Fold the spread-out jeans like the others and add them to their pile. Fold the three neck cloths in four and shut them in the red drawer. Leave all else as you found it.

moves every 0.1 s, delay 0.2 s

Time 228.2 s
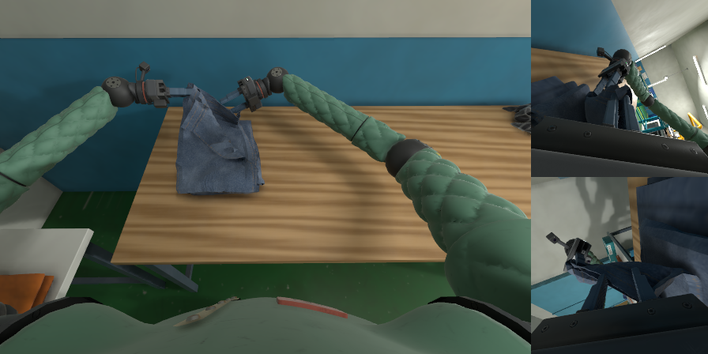C555 R462630416411528464528596504044e598617343 L441611412596516522526427437007e330610286 E500554

R503487495512498503527
R503488494515498503500
R503492494515498504500
R503495495516497504500
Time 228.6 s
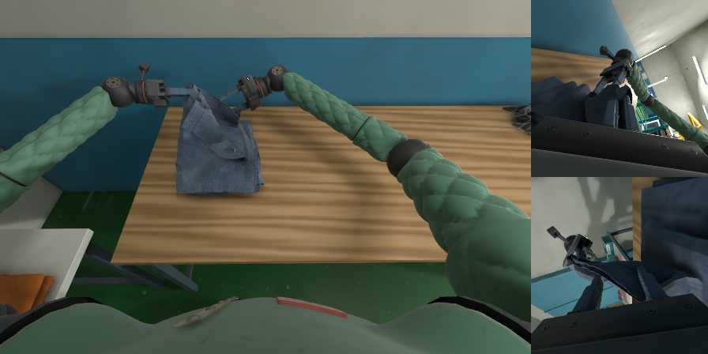C555 R462628415411529465526596513071e599617343 L441611412596515522526427437007e331610286 E500554

R503498495516496504500e497502500
R502501494516495504500e497503499
R503502493517495504500e497506498
R503501494518496504500e497507497
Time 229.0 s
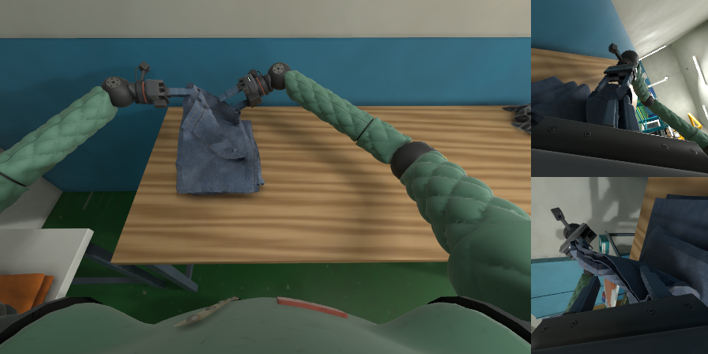C555 R463626413411532468520591536071e602618341 L441611412596515522526427437007e330610286 E500554

R503501495517496504494e496507497
R503501495517495504500e496506497
R503504496517496504490e496507497
R503504496517496504500e497507497
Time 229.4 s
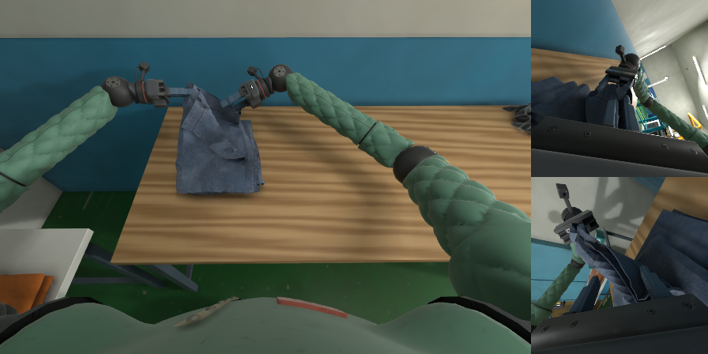C555 R463627411411535471511579560071e603620339 L441611412596515522526427437007e330610286 E500554

R502504496517496503491
R502503498516496503500
R502504500515497502487
R501504501513498502500
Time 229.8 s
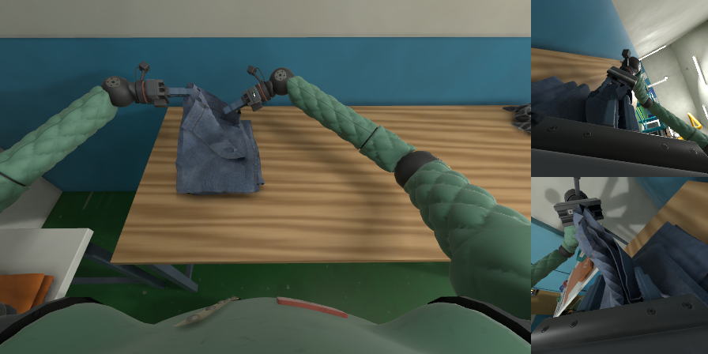C555 R464629410411537475503561579052e605623337 L441611412596515522526427437007e330610286 E500554

R500504502512498501487
R499503503509499500500
R500502504507499500487
R500502504
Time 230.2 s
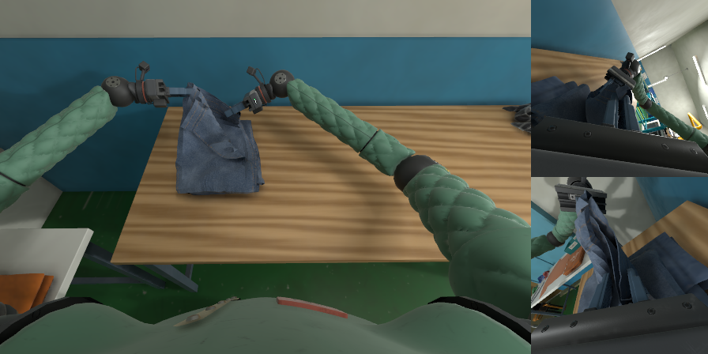C555 R464632411411540479498544590026e605625335 L441611412596515522526427437007e330610286 E500554

R500502504502500500494
R500501504501500500494
R501500503
hold
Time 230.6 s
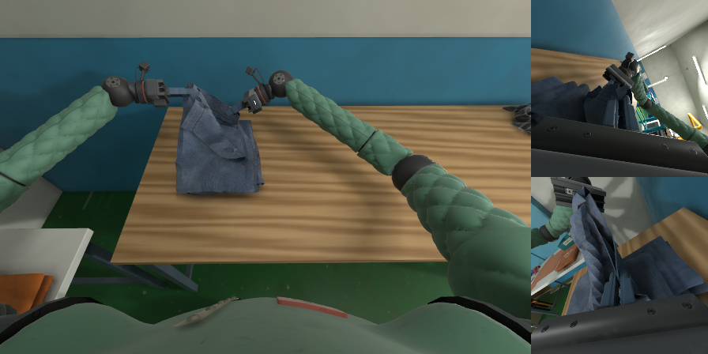C555 R464634413411541481497537593005e604625336 L441611412596515522526427437007e330610286 E500554

hold
R501498499
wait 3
R502501503500499499500 L500504503498499501500
R504503507500497497500 L498511508494498502500
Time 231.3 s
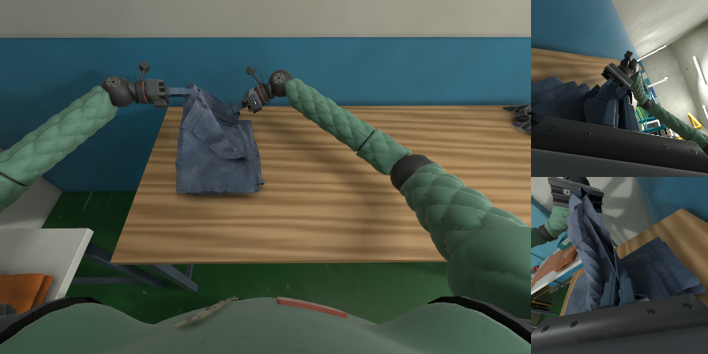C555 R464634414411541481497537593005e603625336 L441611412596516522526427437007e330610286 E500554

R505506512500494495500e484485516 L497519513490497502500
R506509515501493493500e480482519 L497525516488497503500
R506509515501493492500 L497527516487497504500
R505509513501492492500 L497525515487496504500
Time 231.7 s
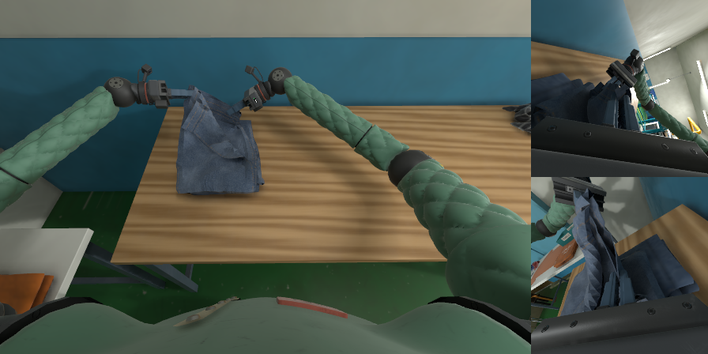C555 R465636418414545476494537593005e600622340 L440616416595520523529423444007e331609289 E500554

R504508512501493492500 L497523513488496505500
R504508512501494491500 L497523513487497506500
R503509510501496490500 L498522512487497507500e511493523
R503510511502498489500 L499522511488497507500e511492523
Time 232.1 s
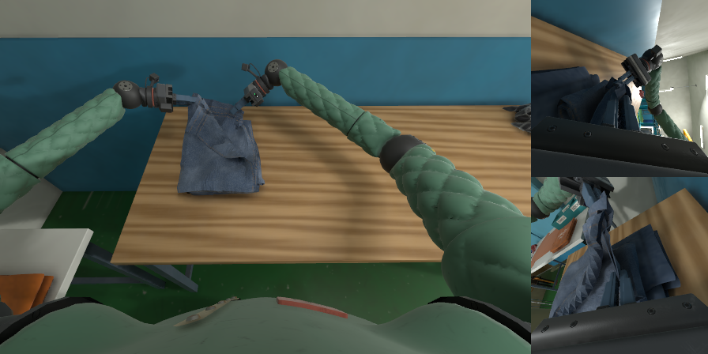C555 R467641424423555468488537592005e593615346 L438629422593530523537415461007e334608294 E500554

R502510510502498488500 L498521510488497508500
R502509509502498488500 L498521509488498508500
R501509508502498489500 L499519509488498508500
R501509508501497489500 L499520508488498508500
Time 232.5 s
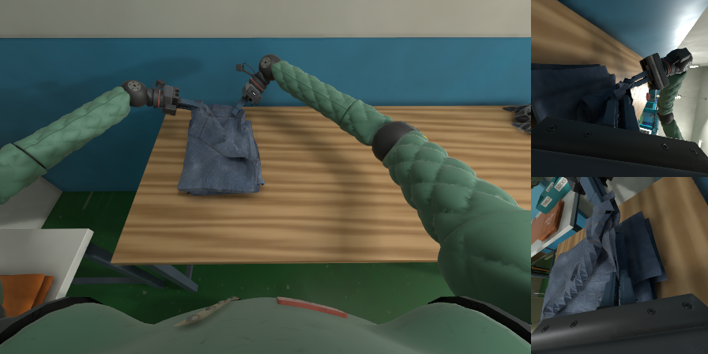C555 R467647429434567465489538592005e586608351 L437640428588543520546414479006e336604301 E500554

R502508509501497489500 L498519507488498508500
R501507507502497490500 L499517505488499507500
R502505505502497492500 L500513503490499506500
R502502503501498495500 L500509502493499505500
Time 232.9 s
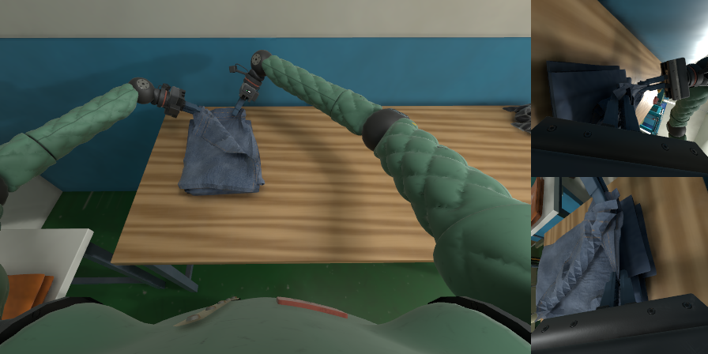C555 R467651432446576463492538592005e578601355 L436648431583554514555417494006e341602309 E500554

R502500501501499497500 L501503500497500503500
hold
hold
hold
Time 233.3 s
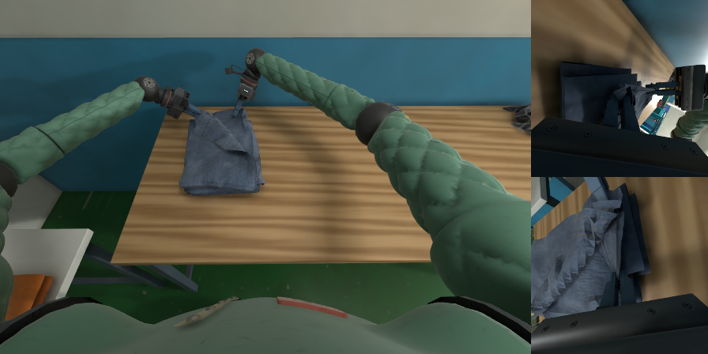C555 R467653434456582463492538592006e574598357 L436654433578562507561421505006e344601313 E500554

hold
R502499500500500500505
R503499501500500500514
R505498501501500501500
R508497501502500501500
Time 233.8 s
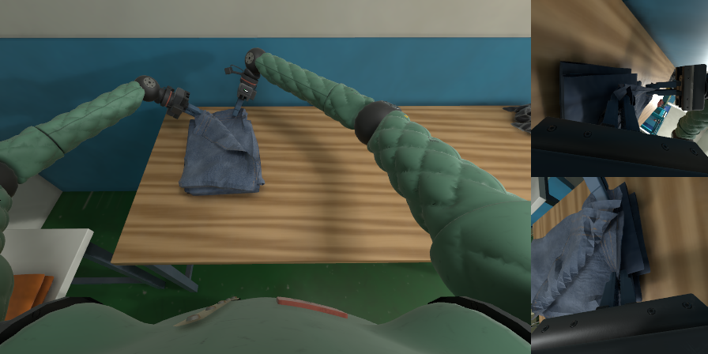C555 R467654435457582462492538592010e573598357 L436654433578562507562421505006e344601313 E500554

R518498502503500500500e504497501
R526498502503500500500e511497500 Le507502508
R532497503503500501500e515500497
R534496502504500500505e516500497
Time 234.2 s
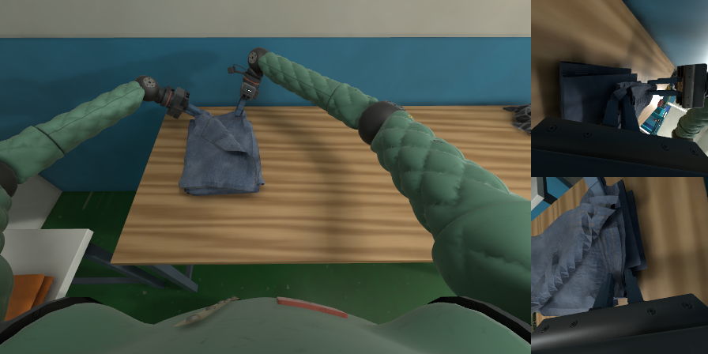C555 R471653436456583465492536593020e577597357 L436654433578562507562421505006e344600313 E500554

R533490498506499497500e521494497
R531481495508499494510 L500499499
R523476491508502492500
R513477487506506492500
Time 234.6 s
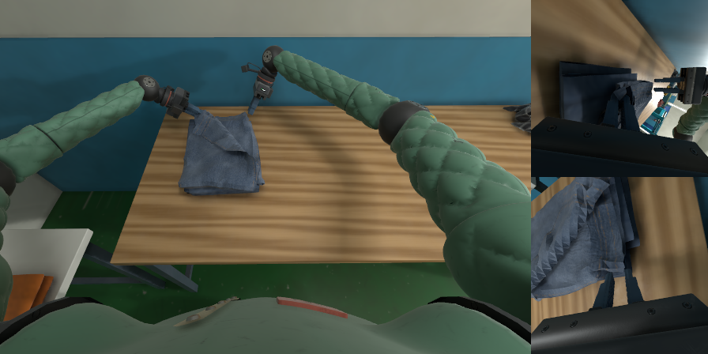C555 R485652436458585470492529595025e590596355 L436653433578562507562421505006e343600313 E500554

R506479484504511492500
R502481481501515492505
R499484477500517493500
R498485475500517493500
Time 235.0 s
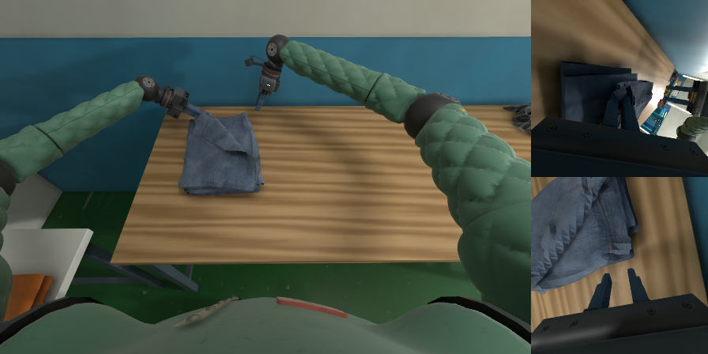C555 R492642432466592482504520598030e603590354 L435654433578562507562421505006e343600313 E500554

R497486472500517493500e505491501
R497487471500517493505
R497489470500517493500
R497491471500517493500
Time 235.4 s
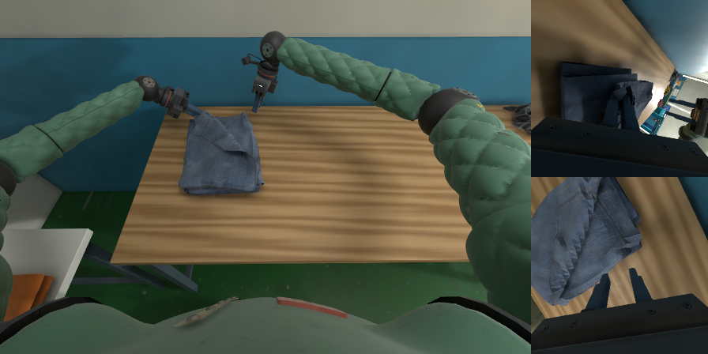C555 R490636422473596491531518593035e609585353 L435654433578562507562421505006e343600313 E500554

R497494471500518492500
R496496473500518493504
R495498474500518494500
R495500474499518496500
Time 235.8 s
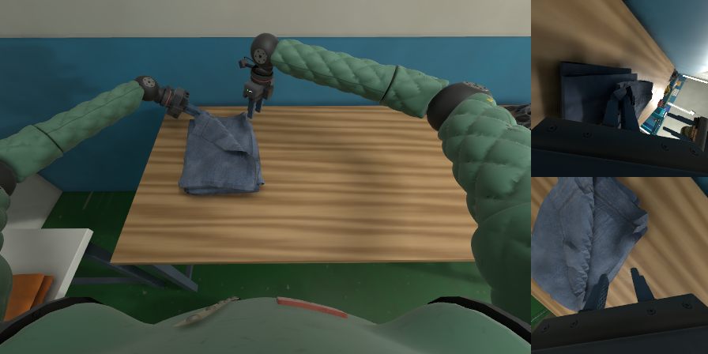C555 R489633409483598497556512582040e611582353 L435653433578562507562421505006e343600313 E500554

R493501474499519497500
R492502475499518497503e489504503
R491504474498518497500
R490505475498519497500
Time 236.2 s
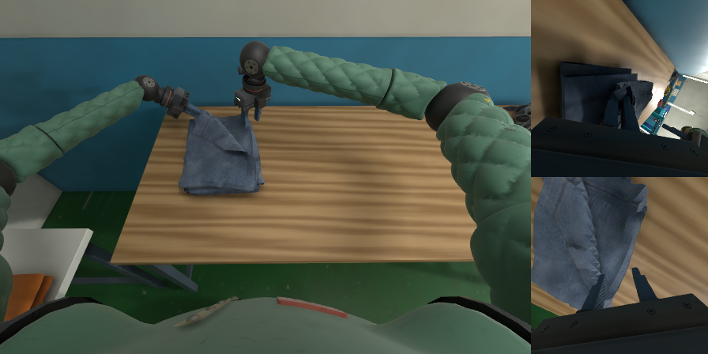C555 R486633399489599501577508563044e610583353 L435653433578562507562421505006e343600313 E500554

R489508475499519497500
R489508476499518497503
R488510475499519497500
R488512476499518497500
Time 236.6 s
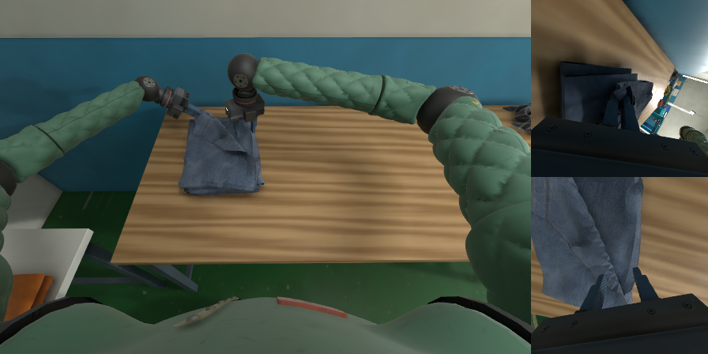C555 R481636388494600501592505539047e606586354 L435654433578562507562421505006e343600313 E500554

R490511481499514497500
R493507486499510498500e486507502
R497503492500505499500
R500500497500502500500
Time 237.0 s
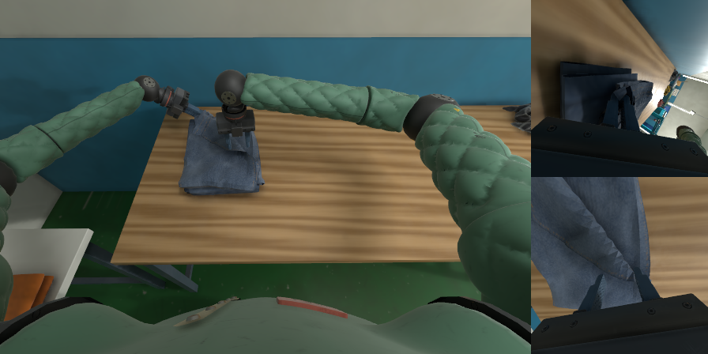C555 R476642379499600500599501514050e600591354 L436654433578562507562421505006e343600313 E500554

hold
hold
hold
hold
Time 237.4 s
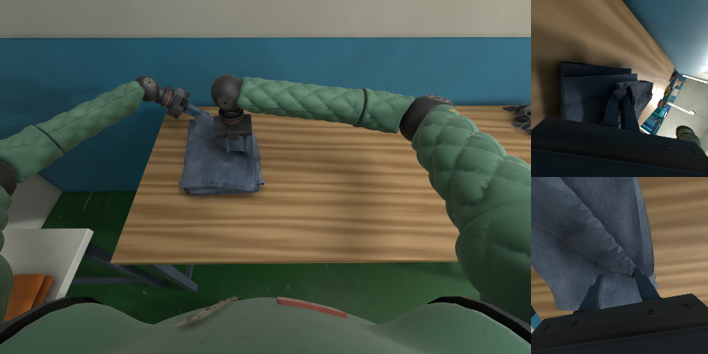C555 R475643377500600500600500508050e599592354 L436654433578562507562421505006e343600313 E500554

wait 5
R501506499
R501515499
R501521499
R501522501
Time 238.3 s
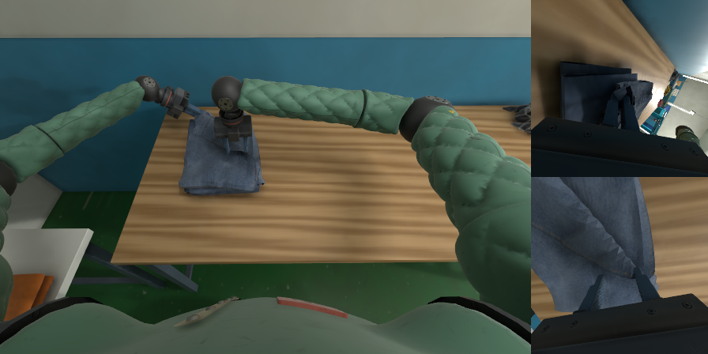C555 R475645377500600500600500509050e599593354 L436654433578562507562421505006e343600314 E500554

R500517504
R500509509
R499504516
R499501521e490497504
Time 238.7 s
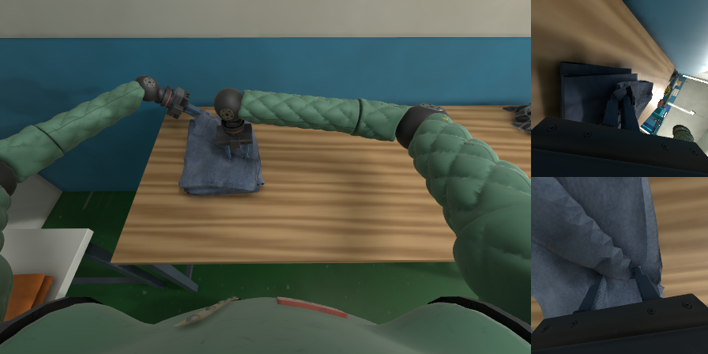C555 R475653378500600500600500509050e598597353 L436654433578562507562421505006e343600313 E500554

R499500524e489496505
R499500525e489496505
R499499525e488499504
R499498525e487499504
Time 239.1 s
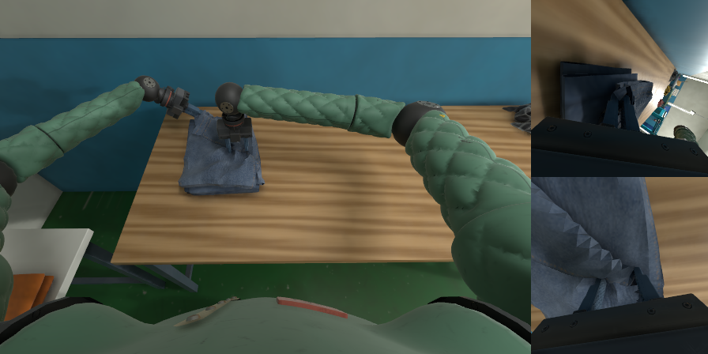C555 R474655388500600499600500509050e596596354 L436654434578562507562421505006e343600314 E500554

R499498526e485497505
R499498526
R499499521
R500500515
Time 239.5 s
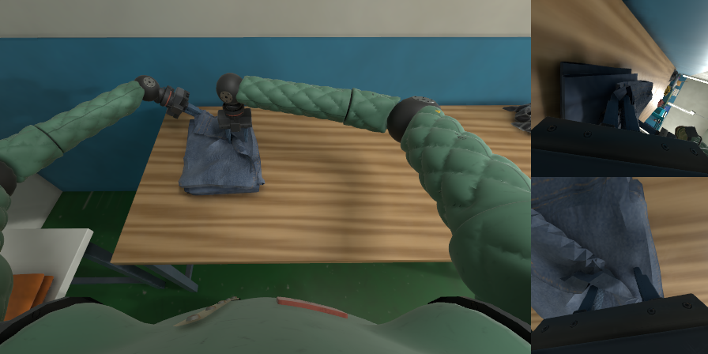C555 R473654400500600499600500509050e593594356 L436654433578562507562421505006e343600313 E500554

R501499508
hold
hold
hold
